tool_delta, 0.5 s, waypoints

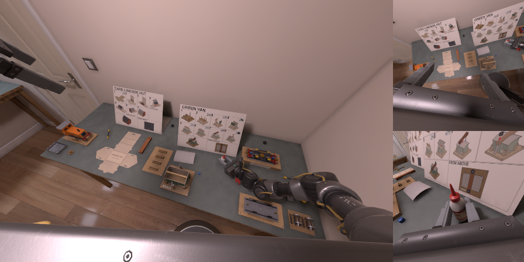R 170 769 414, -52 34 78, 83 0 56, 29. L -353 142 293, 8 86 51, 76 28 -58, 110. Base. Camera 806, 0 76 65, 100 0 0

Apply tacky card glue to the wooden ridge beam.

R540472491503498535497 L500500500
